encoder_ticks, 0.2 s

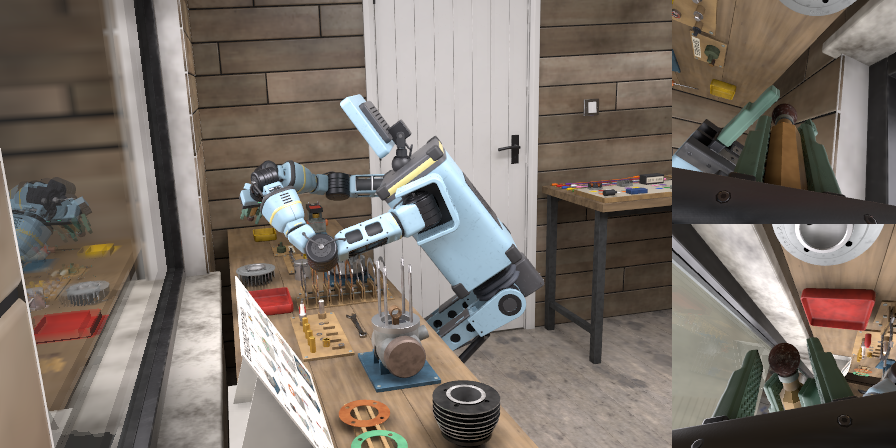R joints 124 2 -61 49 98 -69 -69, 682 100 226, 13 75 -65, -90 -18 -39, 42. L joints 103 23 -30 88 70 -86 -12, 668 116 249, 44 -64 -63, 83 56 1, 25. Torso joints 262. Base. Camera 51 2115 672, 16 -96 -23, -99 -15 -6
3453,2066,1351,2600,3168,1260,1262,42,3223,2315,1711,3050,2845,1067,1913,25,262,0,0,2048

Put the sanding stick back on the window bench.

3455,2061,1351,2590,3168,1260,1257,42,3221,2313,1711,3047,2845,1068,1911,0,261,0,0,2048
